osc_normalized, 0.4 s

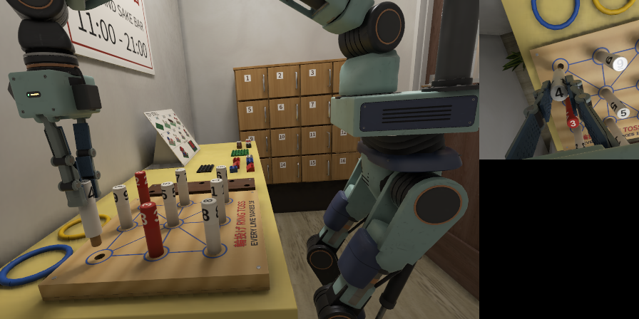R 567 371 131, 1 1 -100, 18 -98 -1, 25. Base. Camera 232 685 255, 20 -95 -24, -98 -19 -8

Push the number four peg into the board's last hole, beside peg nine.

[0.002, -0.001, -0.018, 0.000, 0.000, 0.000, 1.00, 0.000, 0.000, 0.000]
